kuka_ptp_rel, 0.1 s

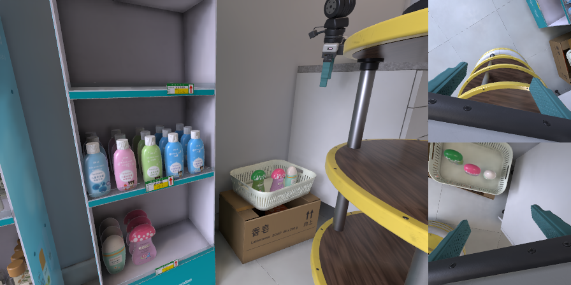R joints 60 26 -17 127 -17 4 -39, 184 -611 830, -3 -27 -96, -31 -91 27, 107. L joints -20 -7 -5 134 -11 56 22, 366 114 1060, 0 0 -100, 0 -100 0, 110. Camera 412 405 824, 23 -93 -28, -97 -24 1

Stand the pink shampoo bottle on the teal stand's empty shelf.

R: PTP_REL {A1 -0.79, A2 3.69, A3 -0.45, A4 -0.15, A5 1.39, A6 -4.54, A7 1.51}
R: GRIP(104.0)
L: PTP_REL {A1 0.03, A2 -0.01, A3 -0.04, A4 0.09, A5 -0.02, A6 -0.09, A7 -0.03}
